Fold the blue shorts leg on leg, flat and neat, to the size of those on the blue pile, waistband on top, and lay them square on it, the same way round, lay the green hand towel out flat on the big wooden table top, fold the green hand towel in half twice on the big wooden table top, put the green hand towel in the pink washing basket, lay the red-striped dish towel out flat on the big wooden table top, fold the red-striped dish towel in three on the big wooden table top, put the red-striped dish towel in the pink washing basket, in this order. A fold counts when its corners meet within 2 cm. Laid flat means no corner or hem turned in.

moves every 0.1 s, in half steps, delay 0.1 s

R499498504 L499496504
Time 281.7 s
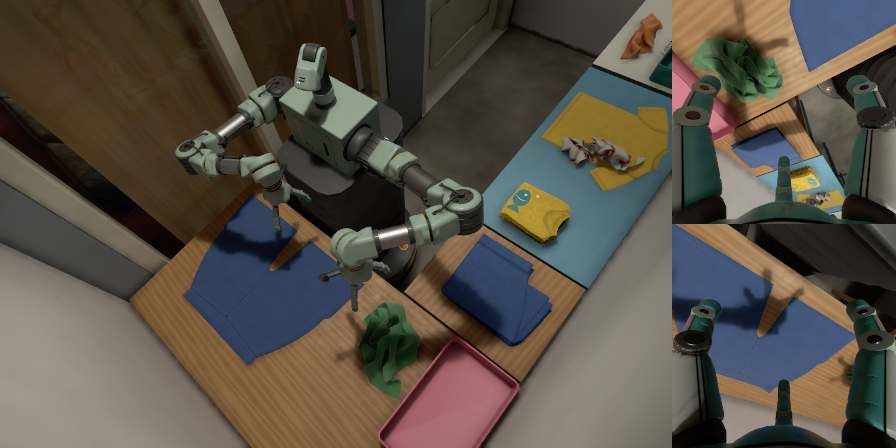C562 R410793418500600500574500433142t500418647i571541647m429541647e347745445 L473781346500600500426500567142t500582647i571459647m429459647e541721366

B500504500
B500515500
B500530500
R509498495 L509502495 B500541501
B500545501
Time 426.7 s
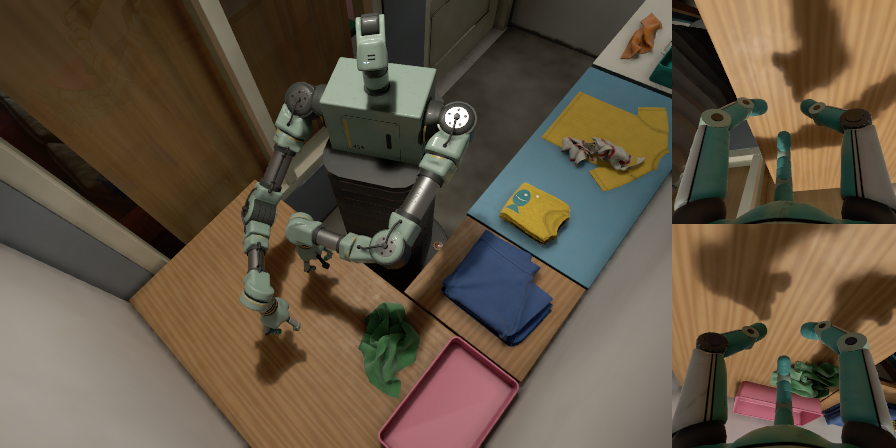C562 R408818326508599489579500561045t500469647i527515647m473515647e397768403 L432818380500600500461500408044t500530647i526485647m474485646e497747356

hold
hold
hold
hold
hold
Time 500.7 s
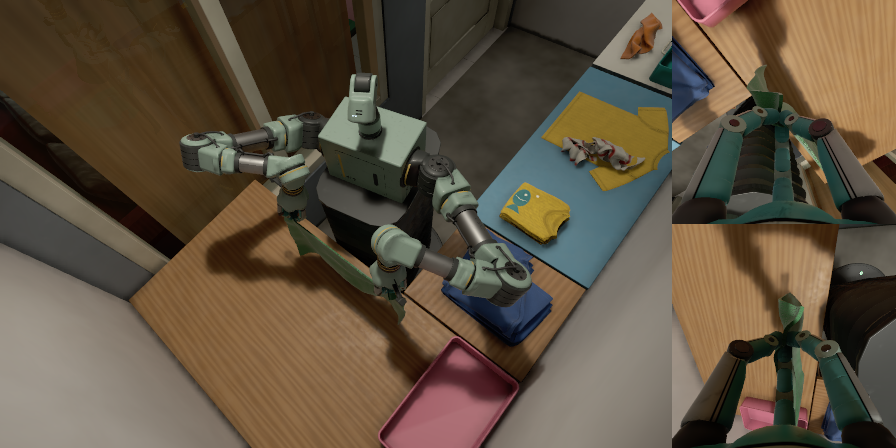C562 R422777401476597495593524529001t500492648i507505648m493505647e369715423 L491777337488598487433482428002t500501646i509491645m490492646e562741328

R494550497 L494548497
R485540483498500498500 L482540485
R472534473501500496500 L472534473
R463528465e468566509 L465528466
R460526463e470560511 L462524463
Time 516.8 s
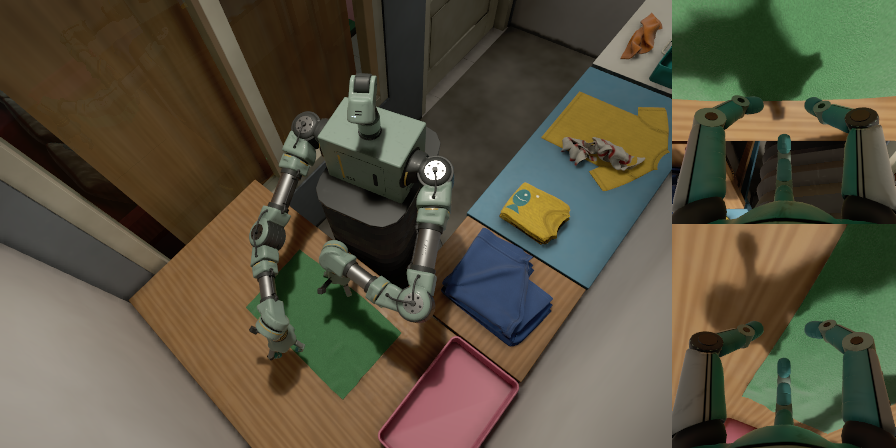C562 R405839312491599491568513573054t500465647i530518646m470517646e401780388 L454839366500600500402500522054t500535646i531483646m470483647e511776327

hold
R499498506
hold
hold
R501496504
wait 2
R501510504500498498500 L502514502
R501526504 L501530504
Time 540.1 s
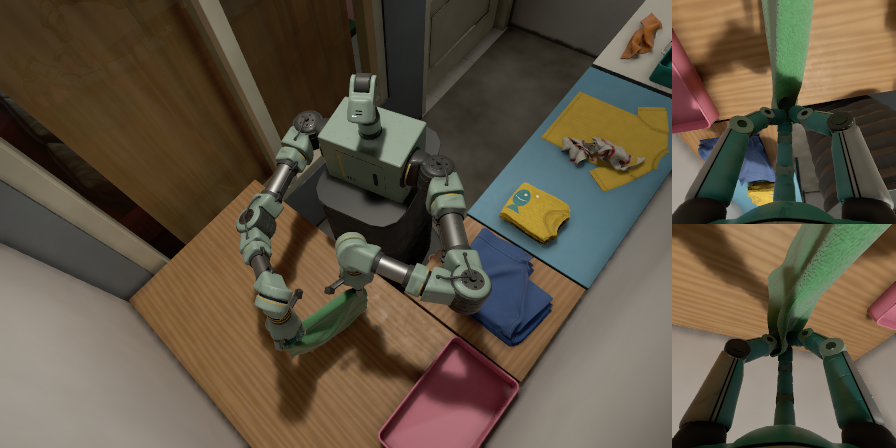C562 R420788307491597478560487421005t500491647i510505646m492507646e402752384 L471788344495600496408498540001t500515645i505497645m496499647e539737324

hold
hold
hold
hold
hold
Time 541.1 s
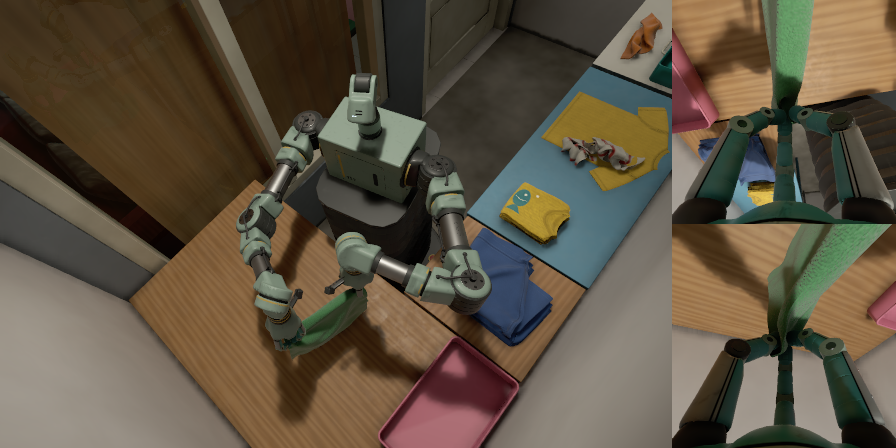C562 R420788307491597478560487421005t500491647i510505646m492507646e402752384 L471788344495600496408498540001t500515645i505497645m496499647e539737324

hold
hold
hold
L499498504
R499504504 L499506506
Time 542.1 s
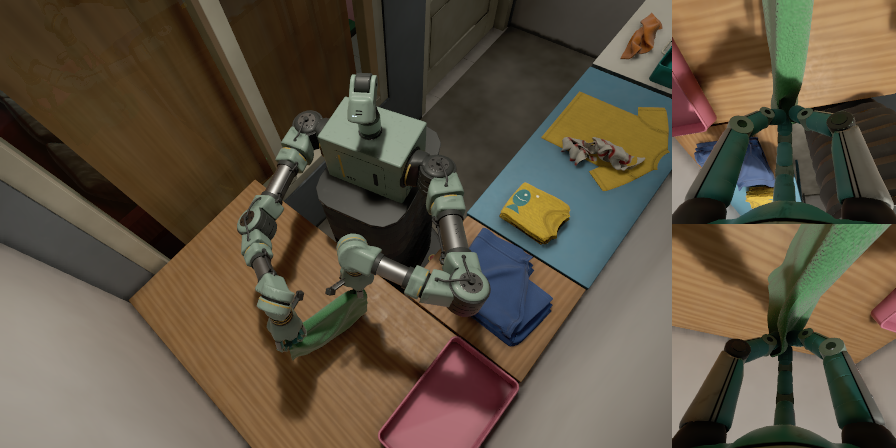C562 R420794308490597478560488421005t500491647i510505646m492507646e400756384 L471794345495600495408497540001t500515645i505497645m496499647e538741323

R467532541502504498500 L472534536500504500500
R462528546505504497500 L469530539500504500500
R461522548505504497500 L467522541500504498500
R459518548505504497500 L465518541500504498500
R459514550507504497500 L462516542500504498500
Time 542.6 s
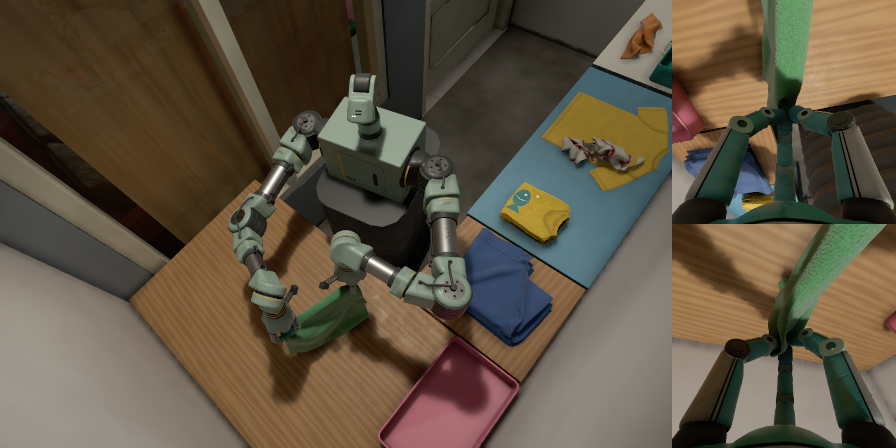C562 R412801317492598481557489419005t500491647i510505646m492507646e389761390 L464801352496600495410498543001t500515645i505497645m496499647e527745322

R457514550507504497500 L462514542502504500500
R459516548507504497500 L464516543502504500500
R460518546507504497500 L465518541502504500500
R462520544505502495500 L467522541502504498500e444530509
R464524545505502495500 L467526539e448528509
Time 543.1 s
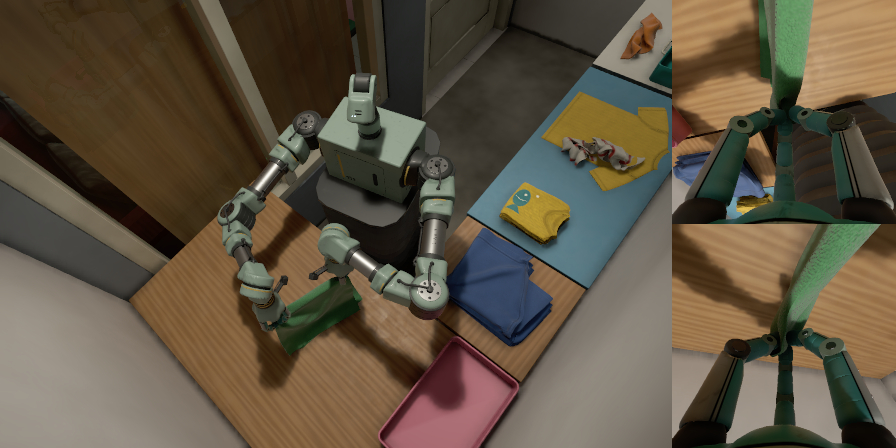C562 R403805327494599485555491417005t500491647i510505646m492507646e379764398 L456805361496600496411498546001t500515645i505497645m496499647e515748324

R464528545 L469528537502502498500e452528510
R464530543505504497500 L470530535500504498500e451524512
R465530541 L470532535502504498500e451530512
R467534539505504497500 L470536535502504498500
R469536539503504496500 L472538534502502498500
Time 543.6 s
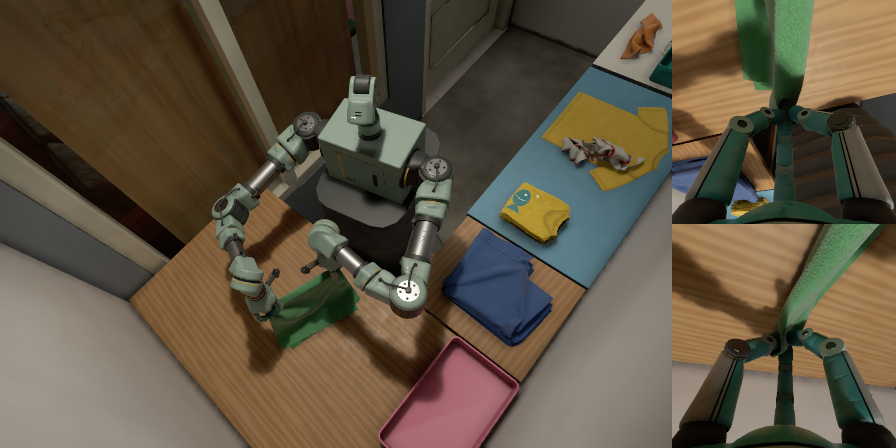C562 R395812336496599488553492415005t500491647i510505646m492507646e372769406 L449812369498600498412499548001t500515645i505497645m496499647e504754326

R469542539503504494500 L474540532502504498500
R472538536503504496500e483538532 L477538529
R475534530503502496500e487534526 L478534525502504498500
R484526524502502498500e493526517 L485528520
R487518516e496518511 L489520514
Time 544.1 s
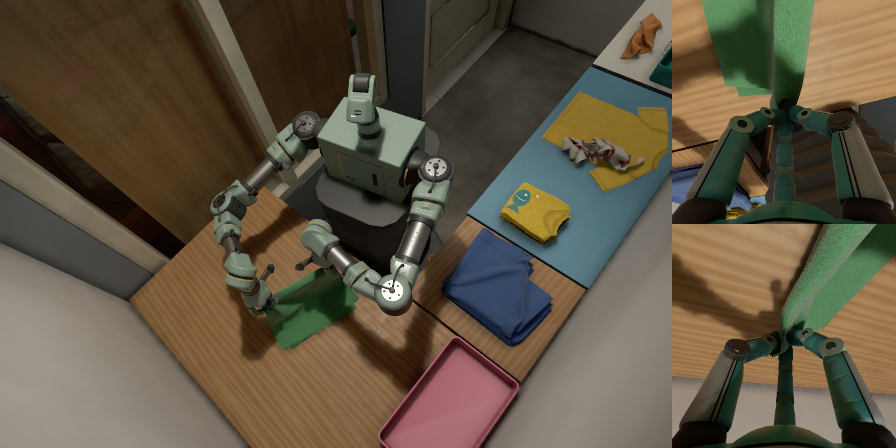C562 R389821343499600490551492414005t500491647i510505646m492507646e367776414 L443821374500600499413500550001t500515645i505497645m496499647e496761329

R494508509
R499502506502500500500
hold
hold
hold
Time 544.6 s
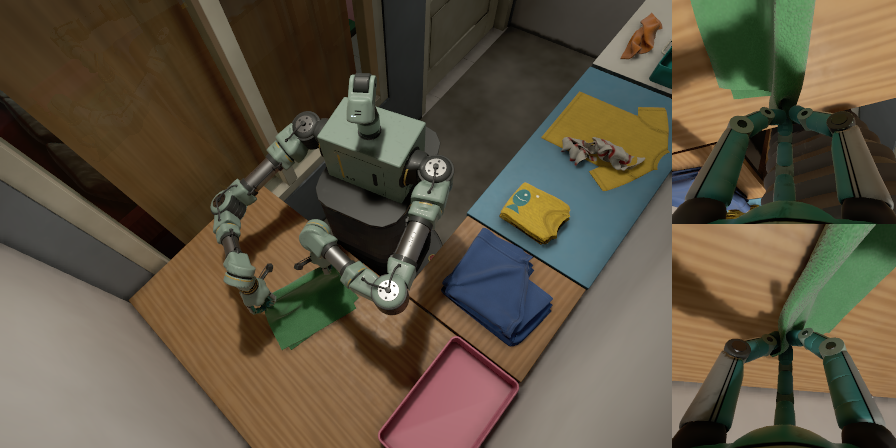C562 R388822344499600491550493414005t500491647i510505646m492507646e367777415 L442823375499600500413500550001t500515645i505497645m496499647e495762330

L502498502
hold
R504496499 L504498501
hold
hold
hold
R502498500
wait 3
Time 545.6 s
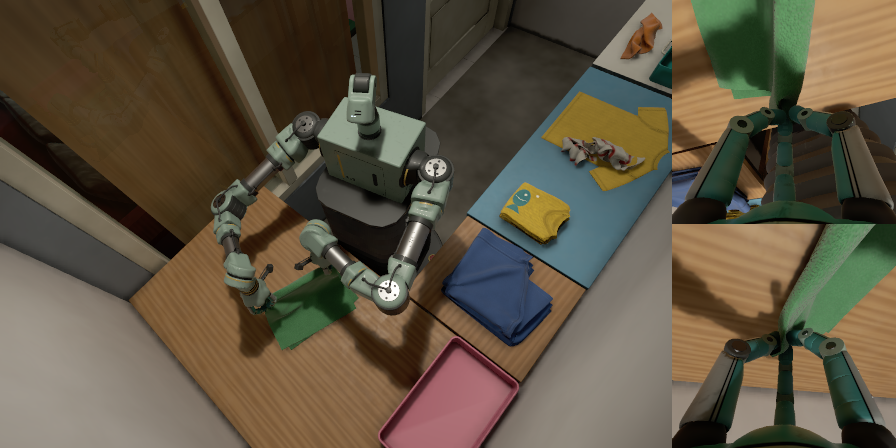C562 R388822343499600491550493414005t500491647i510505646m492507646e367777414 L442823375499600500413500550001t500515645i505497645m496499647e495762330

R501502506 L499504506
R496508510498500500500 L496510510498500500500
R491518517498500498500 L491520517498500498500
R486526524498502498500 L488526522496502497500
R481536531 L483534530496502497500
R478538533498502498500 L480538533496502497500
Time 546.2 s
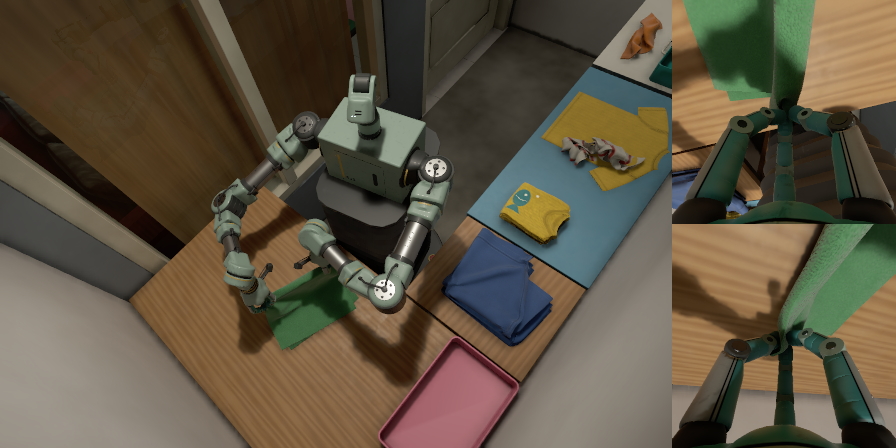C562 R386826346500600491550492414005t500491647i510505646m492507646e365781419 L441826378501600498413502550001t500515645i505497645m496499647e490765332

R478542537 L480542535496502497500
R478540537499500496500 L480542533496502497500
R478542537 L480542535494502499500
R478540537499502496500 L480540535494500499500
R477540539497502495500 L480540535492502497500
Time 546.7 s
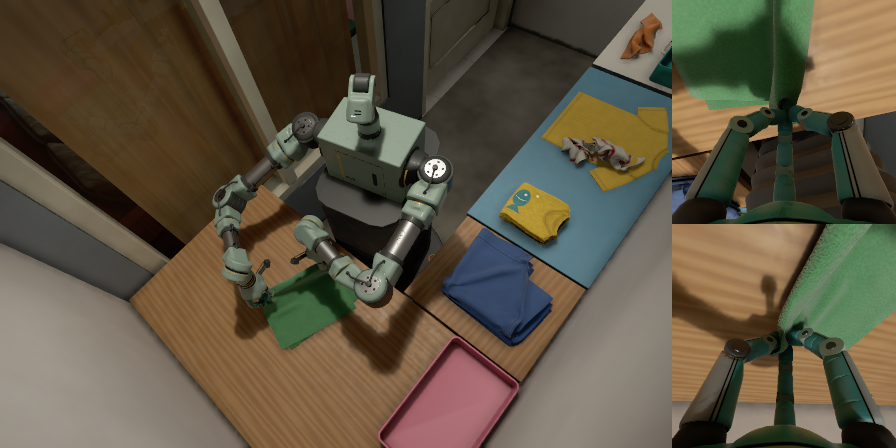C562 R381836354503599490549490414005t500491647i510505646m492507646e362787428 L436836385503600495414505551001t500515645i505497645m496499647e481770339

R477538541495502495500e493540552 L480540533491502494500
R475540540493502495500e495540556 L478538535489502494500
R477538541491502492500 L480538535489502494500
R478534537491502494500 L482534535489502496500
R480528533493502495500 L484530532489502496500
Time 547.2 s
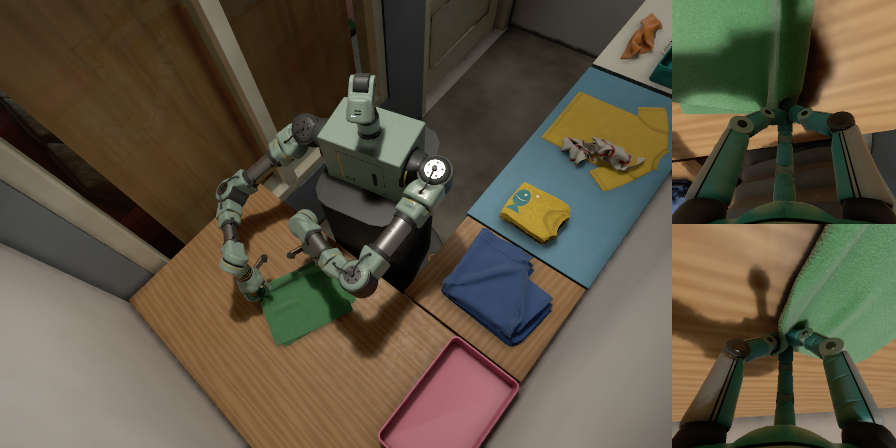C562 R375845362507599485547484413005t500491647i510505646m492507646e360795441 L431845392507599488415513551001t500515645i505497645m496499647e470774349

R485522528494502497500 L487520526490502496500
R490514521494500497500 L490514521492500497500
R496506513
L499502506
hold
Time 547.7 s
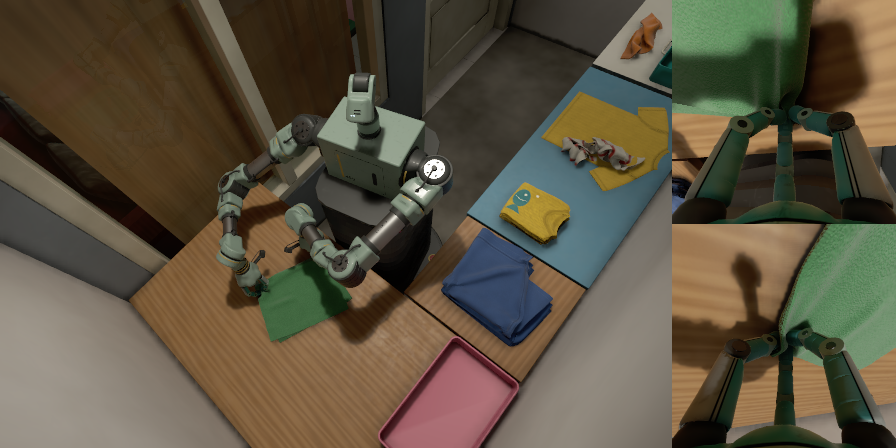C562 R372849367510598481546479414005t500491647i510505646m492507646e359797448 L428849397510598482416518551000t500515645i505498645m496499647e465775355

hold
Rt500527481i468483474m530480473 L502496502t500476486i473515475m534518468
R502496502t500518488i477488483m521485483 Lt500484490i482510484m524512479
Rt500498496i496499495m501496495 Lt500499498i501499497m501499494
Rt500484500i511507500m487505500 L502496502t500510501i516490502m484489499
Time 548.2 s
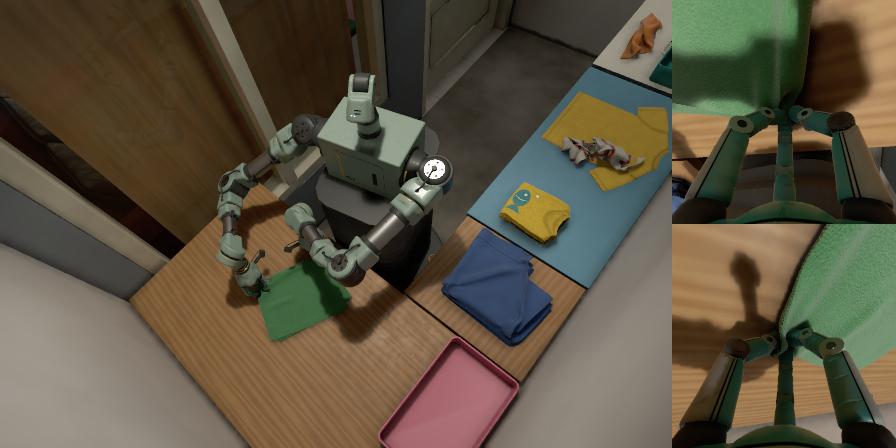C562 R372849367510598481546479414006t500490646i511505646m491507646e359797448 L428849397510598482416518551002t500515645i505497644m495498647e465775355

Rt500483500i513509501m485507501 Lt500512502i519489503m480488500
R502496502t500483501i515510502m484508502 Lt500513503i520489504m479488501
R501494504t500493500i507505501m492504501 L502496502t500505501i509495501m490494501
R501492506t500499500i502501500m498501500 L501494506t500501500i502499500m498498500
R501486506502500500500 L499488506t500498500
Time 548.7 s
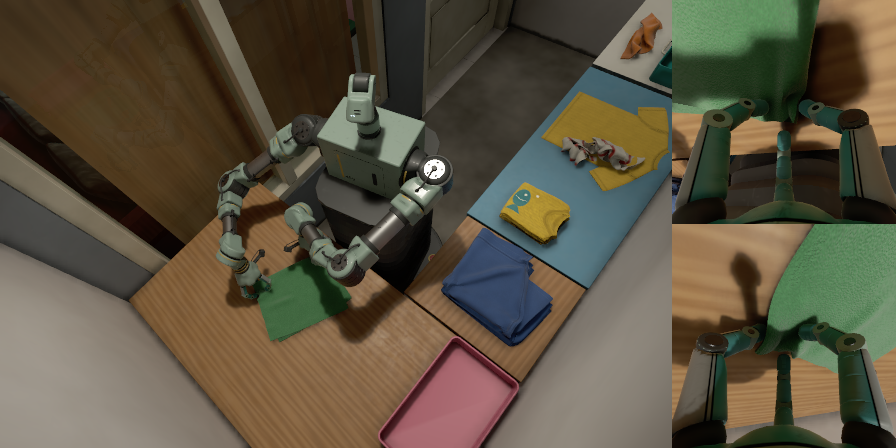C562 R372849368509598481546479414041t500471646i524514646m476514647e359797448 L428849397510598482416518551040t500528647i524486647m475486646e464775355

R501478506 L499480506m502501500
R501470504504500503500t500501500 L499470504502502502500t500499500e503492494
R502464502504500503500 L502464502504502503500e508490487
R502462500506500503500 L504462501506500503500e508488487
R504462501 L502464498506500503500
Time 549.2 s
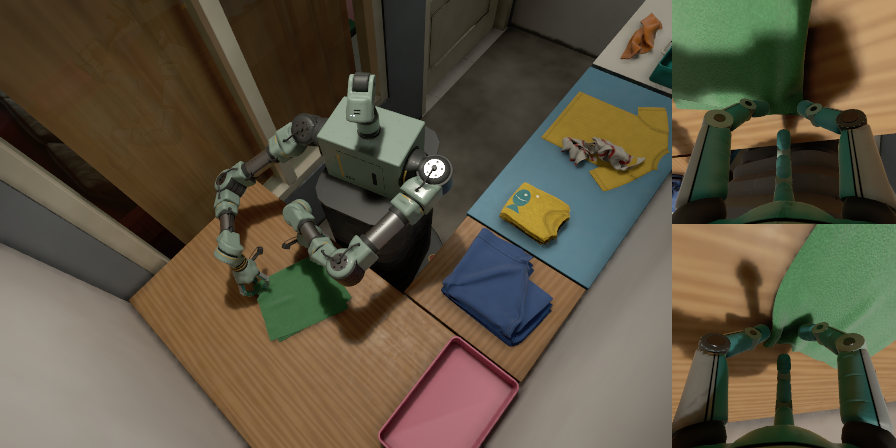C562 R372844368508598483547482413038t500473646i524514646m476514646e358793447 L427843398508598483416516552037t500526647i523486647m477486646e465773354

R504464499506500503500 L504464499
R505464497 L505466497504500503500
R506464491506500503500 L507466493504500503500
R508466489506500503500 L508468489506500503500
R511468484506500503500 L511468486506500503500
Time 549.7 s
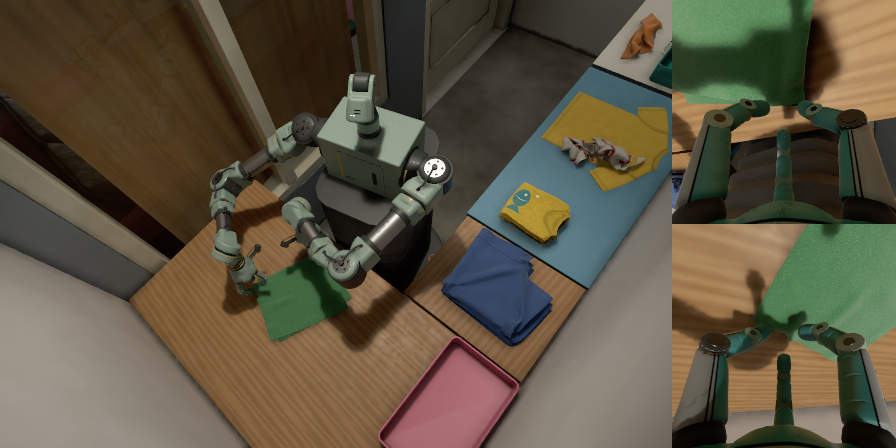C562 R372837367506599487547486413038t500473646i524514646m476514646e356788443 L428836397506599487416512552037t500526647i523486647m477487646e467769351

R509468481506500503500 L511470482506500503500
R512470480 L512470480506500503500
R512470476504500503500 L514472476
R515470474504500503500 L516472474506500501500
R515472472506500503500 L517472472
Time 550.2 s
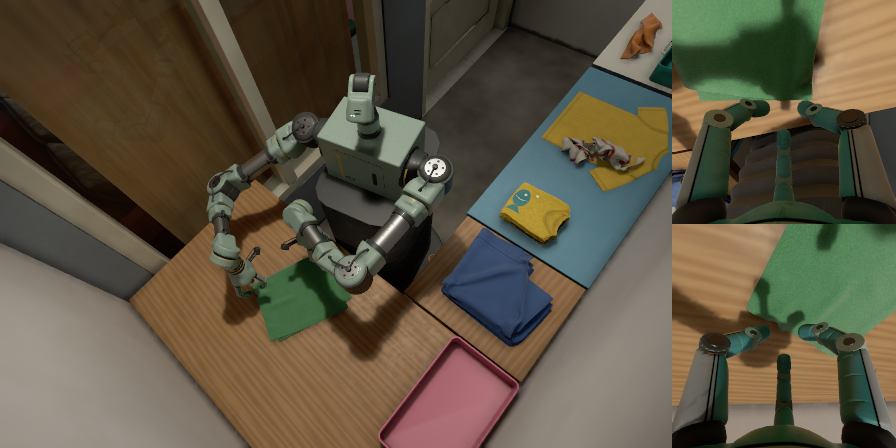C562 R374831362505599491547489412038t500473646i524514646m476514646e357783436 L430830393505599491415509553037t500526647i523486647m477487646e472765345

R515474470506500503500 L517476472504500503500
R515478472 L516478474504500503500
R514482478 L514484478
R509486485502500502500 L511488484
R507492493 L508492491502500500500
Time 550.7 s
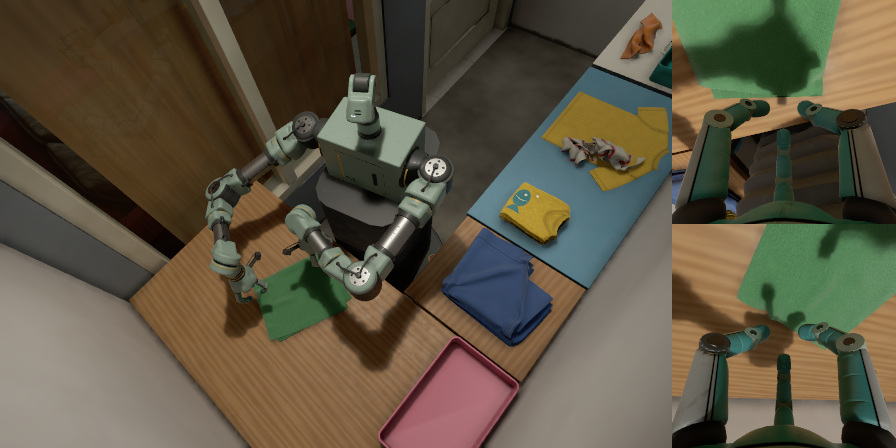C562 R376827357503600493547492412038t500473646i524514646m476514646e359779429 L432827387503600493415506553037t500526647i523486647m477487646e477763341

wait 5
L504498501
hold
hold
R505498495500496500500 L501498496500496500500t500509500i507496500m492496500
R510498489500488500500 L498500489500490500500t500517500i514492500m485492500
R513500482502480500500 L491500480500482502500t500524500i521488500m479488500
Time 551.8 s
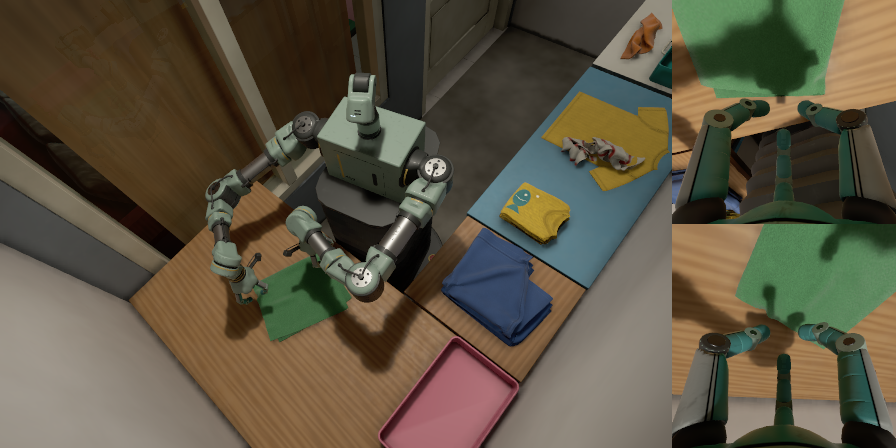C562 R377826356503600494548493413038t500473646i524514646m476514646e360779427 L433826386503600494415506552044t500531647i526485647m474485646e479763339

R518500477502472502500e524516466 L488502474502476502500t500526500i524487500m476486500
R521502471502464502500e529518458 L485504469502470502500t500527500i525486500m475486500
R526506468502458502500 L486508465502466502500t500524500i521488500m479488500
R524508467501456504500 L486510465501464504500
R526510468501456504500 L486510465501462504500t500508499
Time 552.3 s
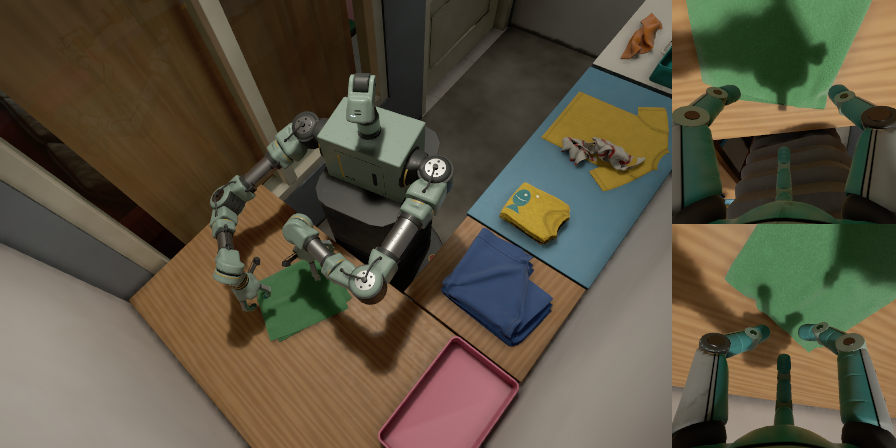C562 R380827351503600496566495425038t500473646i524514646m476514646e364781421 L430827381503600496407505536116t500567647i557467647m443467647e481765338

R523512469501456504500 L487512467501462504500e515528494
R523512471504456503500 L489514470502462502500t500500499e515532496
R523514473504456503500 L492514474504464503500t500499500
R522514475501456504500 L494514475501464504500
R524516478501456504500 L498516477501464504500
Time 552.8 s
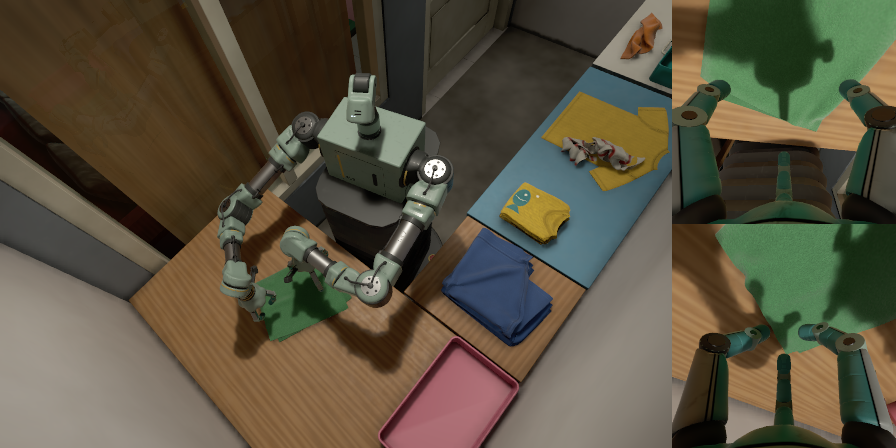C562 R385831343502600499589498454038t500473646i524514646m476514646e372784412 L426831373502600499400502506129t500574646i563464647m437464647e485772337

R523514482501456504500 L499518480501464504500
R523514484502454502500 L501518482502466502500
R523516484500454502500 L503516482500470502500
R521518483500454500500 L505518483500474500500
R521520483498456500500 L507520483500476500500
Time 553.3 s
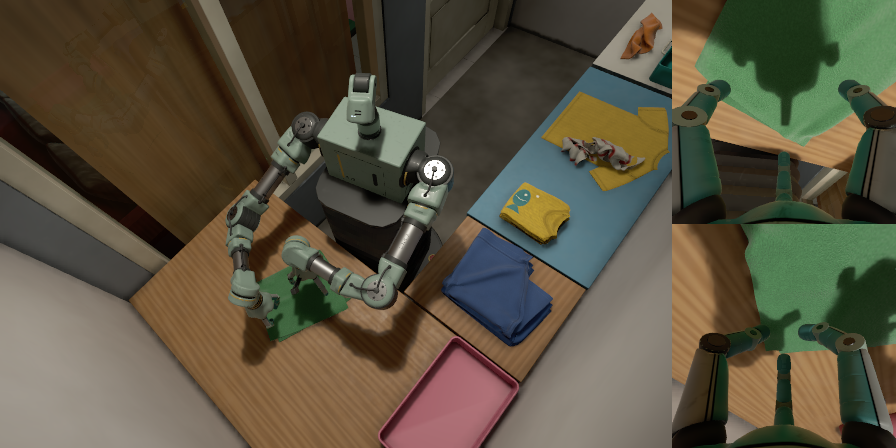C562 R389835339500600501599500483038t500473646i524514646m476514646e377787408 L426835369500600500402500482129t500573647i563464647m437464647e488776336

R518524487498456500500 L507526485500476500500
R516530490498458500500 L506530489500476500500
R511538496500466500500 L505538495500480500500
R507544497500476500500 L504546499500486500500
R504548501500486502500 L502548500
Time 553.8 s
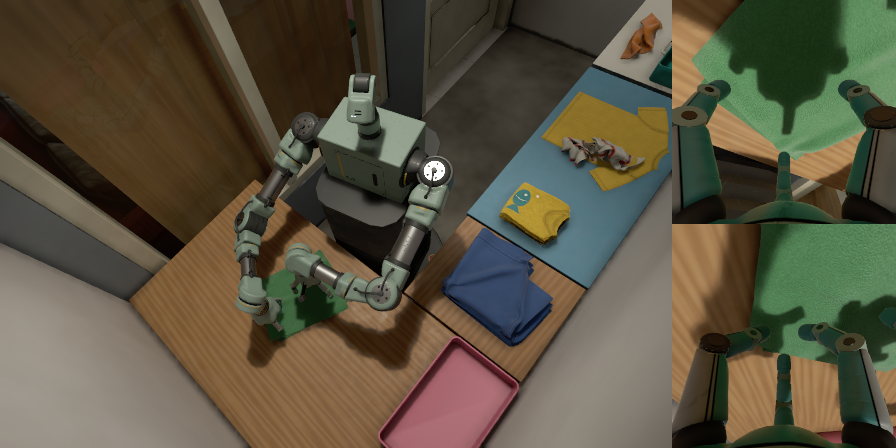C562 R392842336501600500599499517038t500473646i524514646m476514646e383793405 L427842366500600500407500464129t500573647i563464647m437464647e490783337

R502544502e522532500 L502544500
R502528502 L502528500
hold
hold
Rm501499500
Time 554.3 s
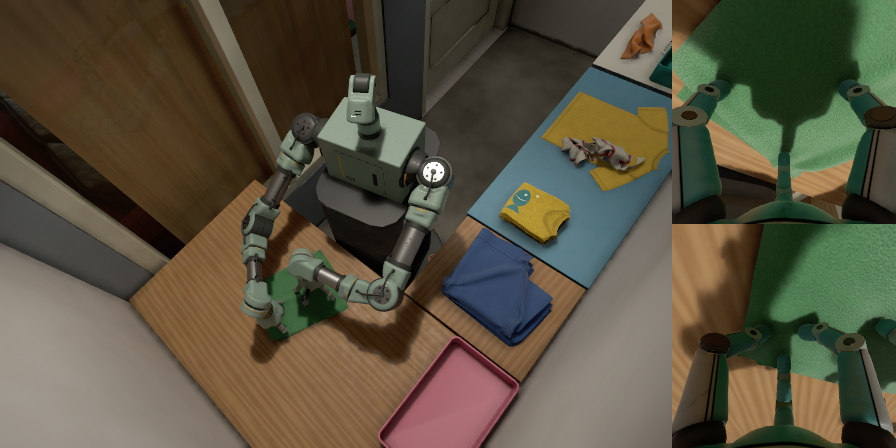C562 R392850336500600500598500521038t500473646i524514646m476514646e385797406 L427850365500600500407500462129t500573647i563464647m437464647e491787338

Rt500504499i495497498m506497498
Rt500508498i490494497m510494496
Rt500509497i489494496m512493495
Rt500497501i503502502m496502502
L500496502
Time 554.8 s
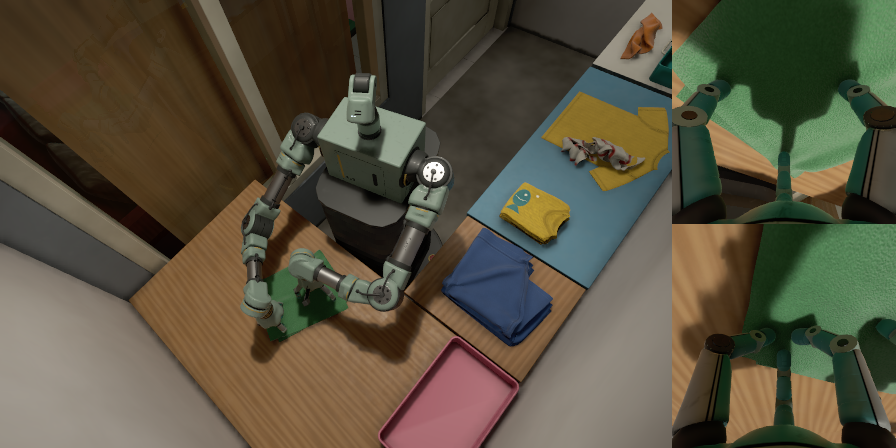C562 R392850336500600500598500521020t500480644i515509643m486508643e385797406 L427850365500600500407500462129t500573647i563464647m437464647e491787338

hold
hold
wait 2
R504498503 L502500500
hold
R504500503 L502502502
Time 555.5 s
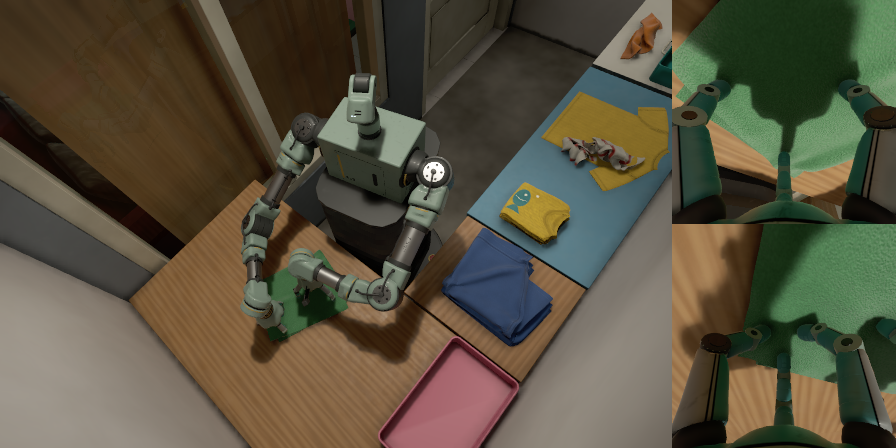C562 R392850336500600500598500521036t500474646i523513647m477513647e385797406 L427850365500600500407500462129t500573647i563464647m437464647e491787338

R502500502 L502502502
R502502502
L502500500
L502500500
hold
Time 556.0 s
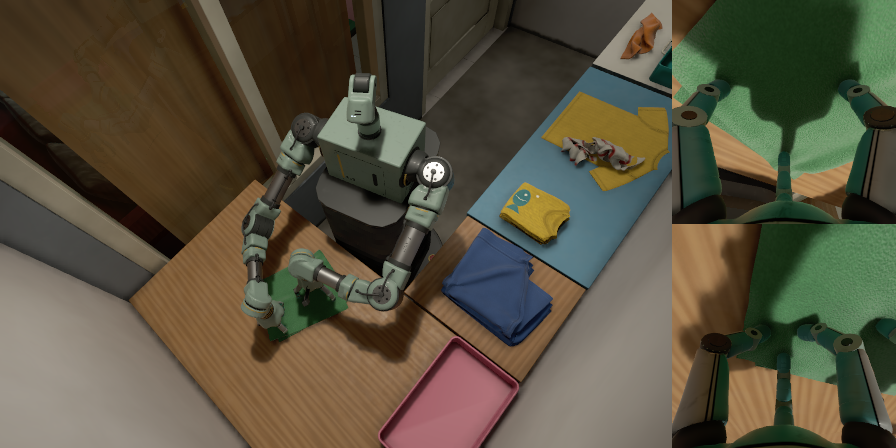C562 R392851336500600500598500521036t500474646i523513647m477513647e385798406 L427850365500600500407500462129t500573647i563464647m437464647e491787338

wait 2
R504498503 L502498502
R506498503500498500500m499501500 L503500505500498502500i501500499
R508500501500496500500 L503500507500496502500
R510500502500494500500i501501500 L505500509500494500500
R512498502500494500500 L504498511500494500500i500499500
R514498502500492500500 L504500513500494500500m499499500
